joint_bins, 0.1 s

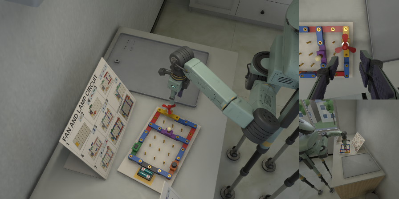R joints -92 111 69 120 62 96 -21, 564 164 164, 1 0 -100, -21 -98 0, 42. Torso joints 578. Base. Camera 485 939 1227, 14 -56 -82, -96 -28 3

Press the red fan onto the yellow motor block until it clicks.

124 129 121 132 123 130 125 149 128 128 128 128
